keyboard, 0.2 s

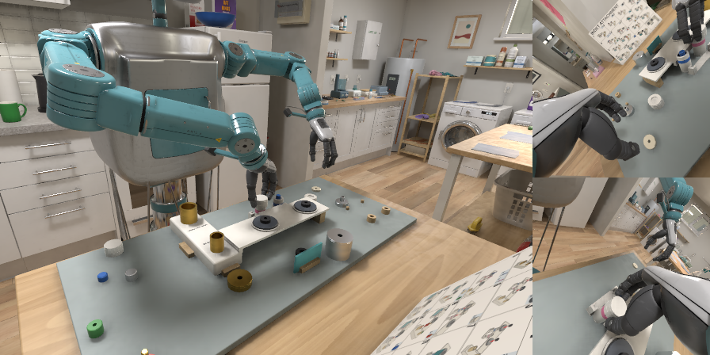R 2 345 678, 1 100 2, 54 -2 84, 42, tips 15 18 124, 24 75 125, 7 75 126. L 193 313 908, 1 100 -1, -51 2 86, 52, tips 15 -13 124, 24 -80 125, 6 -80 126. Base. Camera 436, 2 39 92, 100 -5 0

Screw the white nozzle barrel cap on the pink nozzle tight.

R> q20
